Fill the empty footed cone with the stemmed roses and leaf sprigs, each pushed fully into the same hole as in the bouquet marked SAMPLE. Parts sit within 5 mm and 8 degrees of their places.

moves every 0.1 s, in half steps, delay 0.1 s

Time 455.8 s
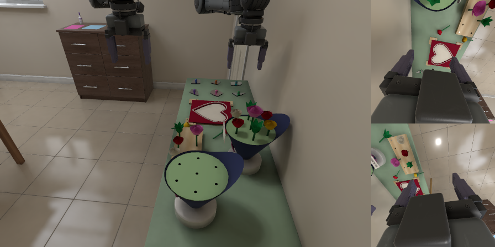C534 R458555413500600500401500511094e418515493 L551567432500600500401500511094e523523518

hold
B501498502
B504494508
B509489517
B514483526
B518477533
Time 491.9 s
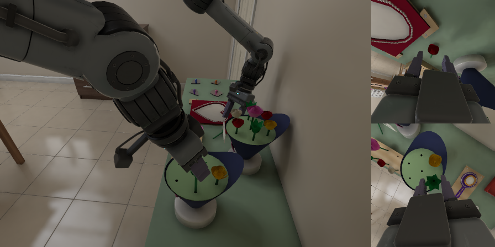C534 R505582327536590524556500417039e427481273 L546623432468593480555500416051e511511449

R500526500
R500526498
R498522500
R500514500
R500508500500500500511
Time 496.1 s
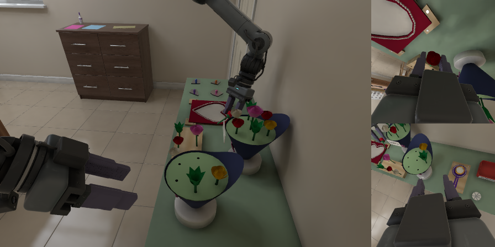C534 R476571306571565528537500407050e374478260 L546616433472594481554499416037e513506467

L483432492496512478500e470480604
L476440487497514472500
L474448481496514468500
L471454475496514466500
L467456474496514468500
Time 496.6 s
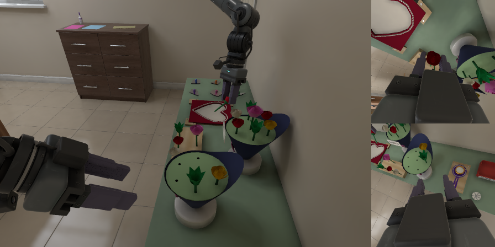C534 R476571306571565528537500407050e374478260 L541599430494598480542485410037e506498494

L468458469496516468500
L468458465498516466500
L465458460498514466500
L465460458500514468500
L468462453502514468500
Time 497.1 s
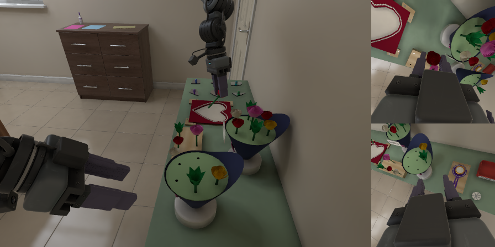C534 R476571307571565528537500407050e374478260 L531587420522595478522473406037e501493504

L468462447502514466500
L467462441504512465500
L471462437506510465500e512534462
L472462429508510465500
L473462423510510465500
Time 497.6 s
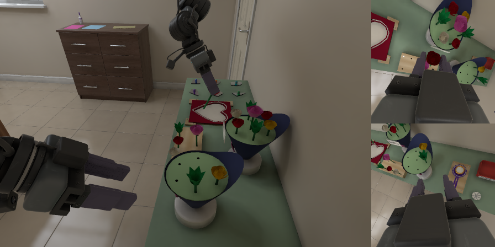C534 R476571307571565528537500407050e374478260 L523576405549584478501474404037e501499500

L476466416512508466500
L482468412514506466500
L485472405514504468500
L491478400516502468500
L496488398517500472500
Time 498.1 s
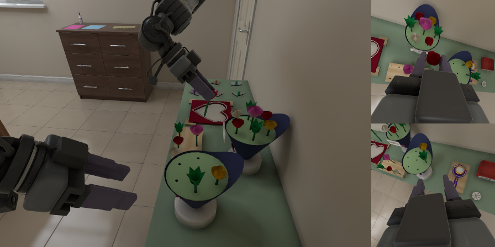C534 R476571307571565528537500407050e374478260 L518568380572568484489488401037e505515474

L502496397516500478500
L507514403512500484500
L510532408507500491500
L511546424
L510556443
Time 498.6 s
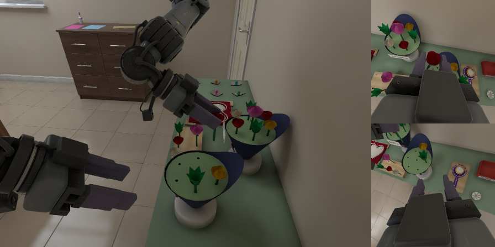C534 R476571306571565528537500407050e374478260 L519571353582556491488501401037e504519440

L508552465
L504538483
L501520494
L500508500
hold
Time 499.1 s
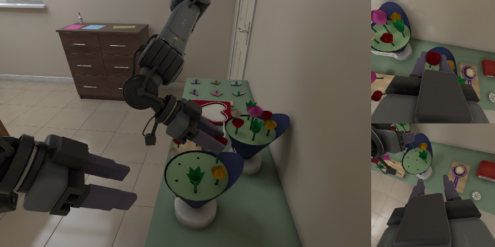C534 R476571307571565528537500407050e374478260 L521581346582557491488501401037e503516427

hold
hold
L500502500
L500506500
L500510500
L500512498
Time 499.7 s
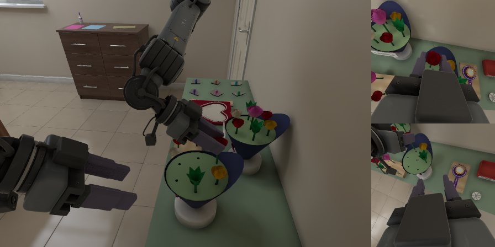C534 R476571306571565528537500407050e374478260 L521582346582557491488501401037e503516427

L500516498
L500520500
L500526500
L498528500
L498526500
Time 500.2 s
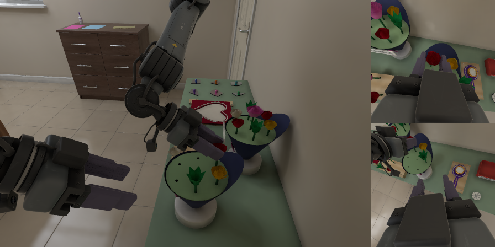C534 R476571307571565528537500407050e374478260 L521587346582557491488501401037e502515425

L500520500
L500514500
L500508500500500500511
hold
L498502500
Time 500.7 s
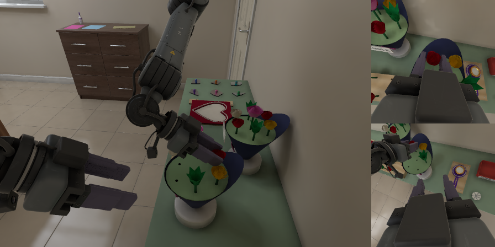C534 R476571306571565528537500407050e374478260 L521592346582556491488501401037e501515422

hold
hold
hold
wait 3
L498494502
L496486502
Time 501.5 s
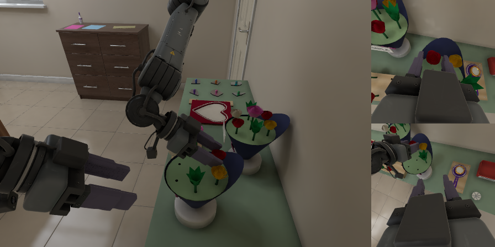C534 R476571306571565528537500407050e374478260 L520592346582557491488501401048e501515423

L491474505500502502500
L485468510501504506500
L482470522501506512500
L480478533502508518500
L481492542501512524500
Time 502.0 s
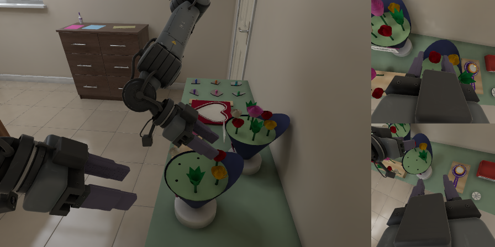C534 R476571306571565528537500407050e374478260 L517585349579561489485501401048e503517430

L481504548499514528500
L480512555499516530500e503508582
L476516555499518530500e501500578
L475518559499518530500e503492582
L471522566499518528503e507482582
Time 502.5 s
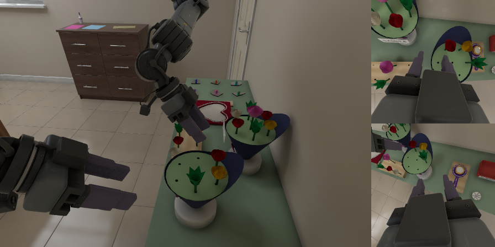C534 R476571306571565528537500407050e373478260 L511586362558579479472495404048e505519453

L470524572499520526500e516466585
L467526578499520524504e514454587
L465528584500520516500
L464530587499518510500
L462532587498516500500
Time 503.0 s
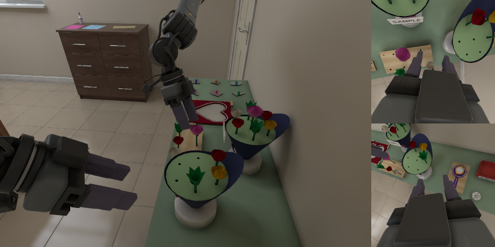C534 R476570306571565528537500407050e374478260 L502593383534589470457487411052e507510477

L463532585499516492500
L467532578500512486500
L472530568500508482500
L477530563501508478500e477522513
L481532559501508476500e466540504
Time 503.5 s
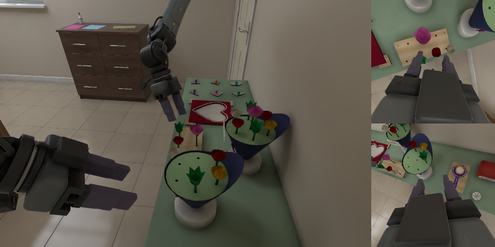C534 R476571307571565528537500407050e374478260 L493601405536587466445490417052e503504493

L481530548501506478500e462546500
L490522531502502482500e468538498
L498514514501500490500e479524496
L500506504500500496500
hold
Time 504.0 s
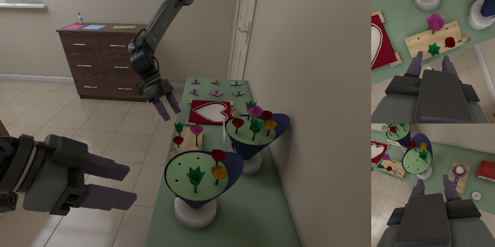C534 R476571306571565528537500407050e374478260 L489608416548580465440501420052e495513494

hold
hold
L502506496
L507514491
L513526486500500498500
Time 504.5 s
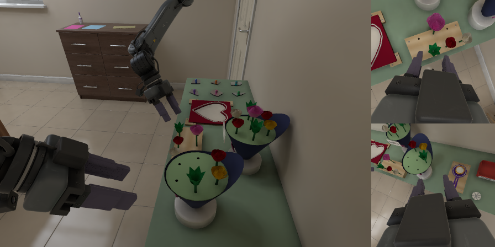C534 R476571307571565528537500407050e374478260 L489609416549580465440501420052e495513493

L518534484500500498497
L516536484500500500500
L515530486
L509518491
L506510497500500500497
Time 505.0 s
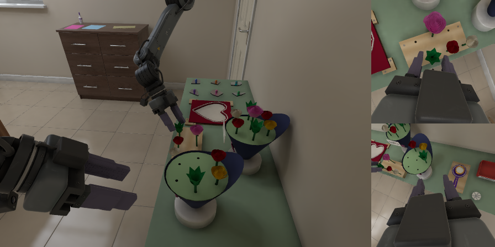C534 R476571306571565528537500407050e374478260 L493617412550579465441502420049e495517489

L502504500
L500500500500500500497
hold
L500500500500500500497
hold
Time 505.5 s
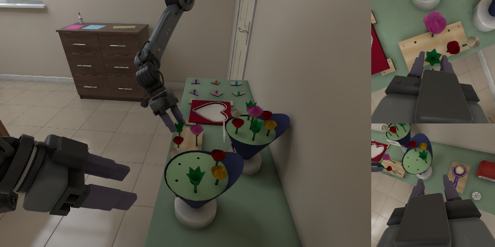C534 R476571306571565528537500407050e374478260 L494618411550579465441502420040e495517489

L500500500500500500497
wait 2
L500494500
L500484500
L500470500
L500456500e513480511
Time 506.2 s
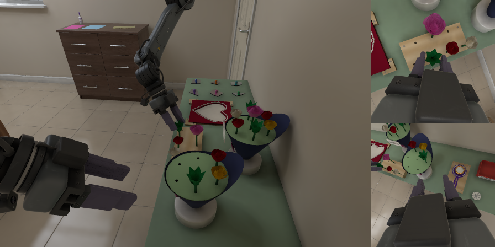C534 R476571306571565528537500407050e374478260 L494615411550579465441502420039e495517489

L498440496500500502500e516474514
L499426490e514470519
L501418478e514474515
L506416461498502502500e519474504
L509422441498504502500
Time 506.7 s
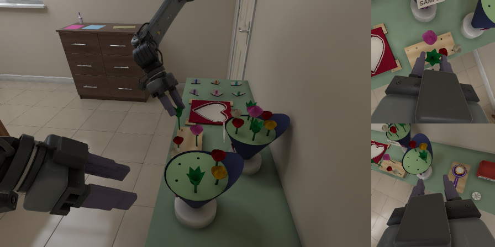C534 R476571307571565528537500407050e374478260 L494596408548580465440501420039e498510493

L514432426500506504500
L515448420500508504500
L519460421500508502500
L521468419500510502500
L522474415500512502500
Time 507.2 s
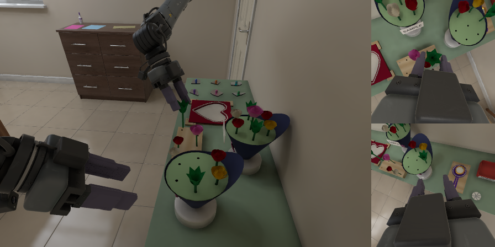C534 R476571307571565528537500407050e374478260 L498581387544581462435499424039e502508490

L524480415502512502500e476560448
L528486408502510502500e480562428
L532492408500508500500
L527502416
L521508433500502500500
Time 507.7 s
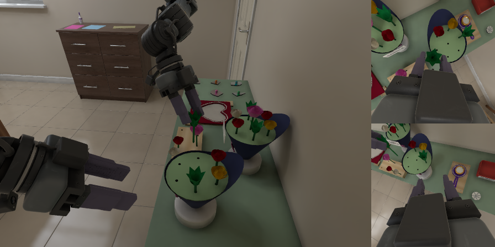C534 R476571306571565528537500407050e374478260 L506577363540581458429499430039e497523475

L513510456
L507508477
L503504492
hold
hold
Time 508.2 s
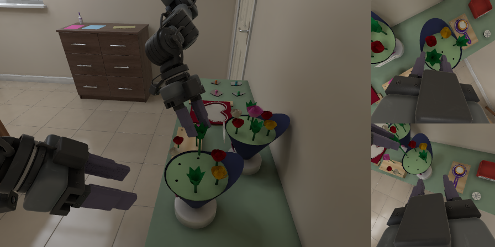C534 R476571307571565528537500407050e374478260 L509579354540582458428499430039e497525464

L500502502
L498504502
L498508502
L498512502
L498518502
L498520500
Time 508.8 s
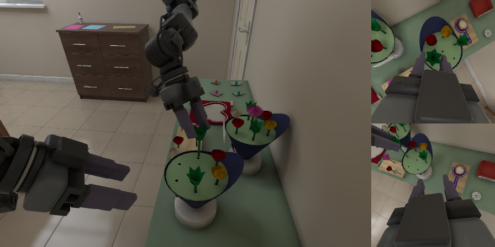C534 R476571306571565528537500407050e374478260 L508580354540582458428499430039e497525465

L500524500
L500528502
L500526502
L500522500
L500514500
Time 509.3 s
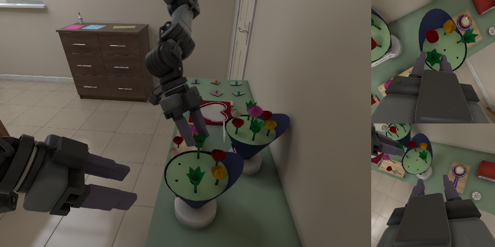C534 R476571307571565528537500407050e374478260 L508587355540582458429499430039e498524465

L500506500500500500511e506496495
hold
hold
hold
hold
